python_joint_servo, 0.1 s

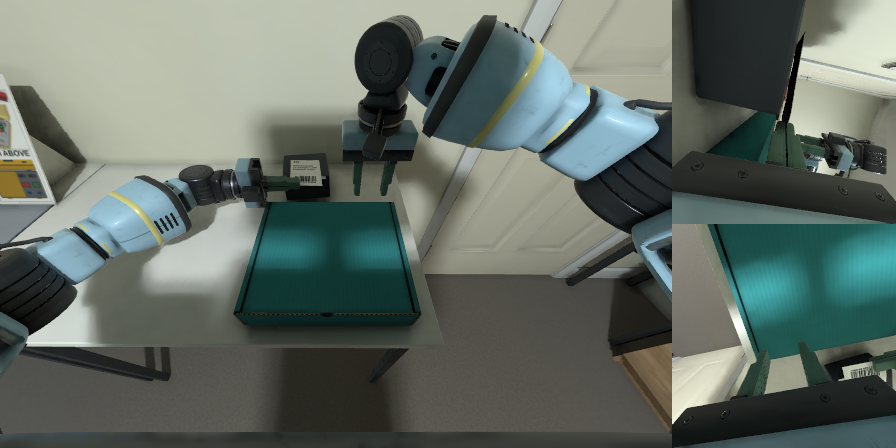R joints 129 17 -80 81 92 -102 -116, 568 -67 143, 0 0 -100, 0 100 0, 40. L joints 100 36 -74 66 161 -54 -7, 657 98 85, 12 -99 -7, -1 -7 100, 0. Torso joints 274. Base. Head 0 49. Camera 232 0 422, 66 0 -75, 0 -100 0
right.servo_j([2.256, 0.304, -1.396, 1.413, 1.611, -1.779, -2.026])
right.gripper.move(0.040)
left.servo_j([1.752, 0.622, -1.286, 1.147, 2.813, -0.948, -0.117])
left.gripper.move(0.000)
torso.move(0.274)
base.move(0.000, 0.000, 0.000)
head.move(0.000, 0.850)

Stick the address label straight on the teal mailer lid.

left.servo_j([1.752, 0.626, -1.285, 1.155, 2.810, -0.945, -0.113])
